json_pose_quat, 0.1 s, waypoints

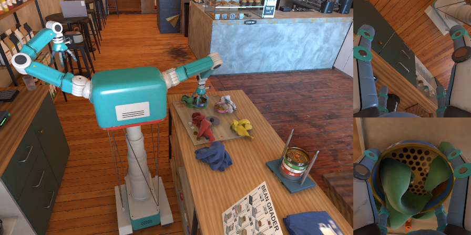R 285 -588 40, 0 0 -100, -80 60 0, 114, tips 0 -64 124, 63 0 124, 0 64 124, -64 0 124. L 333 374 462, 0 0 -100, 0 -100 0, 126, tips 0 73 123, 73 0 123, 0 -73 123, -73 0 123. Base. Camera -1260 82 1073, 77 -24 -59, -28 -96 2
{"right": {"position": [0.285, -0.588, 0.040], "rotation": [0.002, -0.447, 0.894, 0.001], "gripper": 0.114, "thumb": [0.000, -0.064, 0.124], "index": [0.063, 0.000, 0.124], "middle": [0.000, 0.064, 0.124], "ring": [-0.064, 0.000, 0.124]}, "left": {"position": [0.333, 0.374, 0.462], "rotation": [0.001, 1.000, 0.001, 0.001], "gripper": 0.126, "thumb": [0.000, 0.073, 0.123], "index": [0.073, 0.000, 0.123], "middle": [0.000, -0.073, 0.123], "ring": [-0.073, 0.000, 0.123]}, "base": [0.000, 0.000, 0.000]}

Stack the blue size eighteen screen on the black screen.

{"right": {"position": [0.286, -0.588, 0.050], "rotation": [-0.001, -0.447, 0.894, 0.003], "gripper": 0.098, "thumb": [0.000, -0.024, 0.122], "index": [0.003, 0.000, 0.113], "middle": [0.000, 0.005, 0.114], "ring": [-0.004, 0.000, 0.113]}, "left": {"rotation": [0.000, 1.000, 0.000, 0.000]}, "base": [0.001, 0.000, 0.000]}
